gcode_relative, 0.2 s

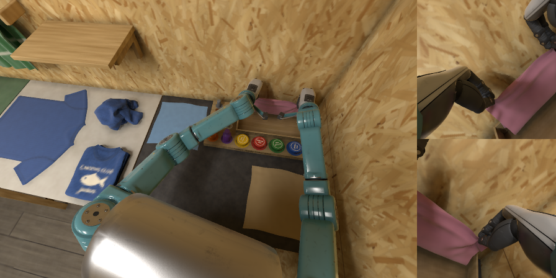R 809 -126 123, 46 2 -89, 88 4 47, 0, tips 14 37 124, 21 46 124, 3 44 124. L 772 62 134, 46 2 -89, -88 -5 -46, 0, tips 15 -36 123, 21 -45 124, 7 -44 124. Base. Camera 186 -28 781, 41 25 -88, 42 -90 -6

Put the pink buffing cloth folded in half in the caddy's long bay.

T1 G91 G1 X0.9 Y-0.1 Z-0.1 A0.0 B0.0 C0.2 S0.0
T2 G91 G1 X1.5 Y0.3 Z-1.2 A0.0 B-0.3 C0.0 S0.0
